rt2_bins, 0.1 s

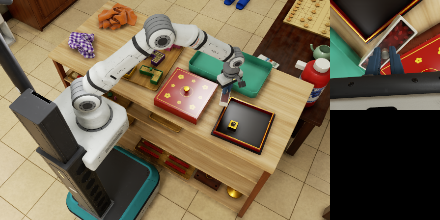R 500 -436 139, 0 0 -100, -88 48 0, 15. Base. Camera -400 -682 1314, 46 31 -83, 53 -85 -2

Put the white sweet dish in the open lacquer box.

0 126 119 119 127 128 118 255 128 128 128
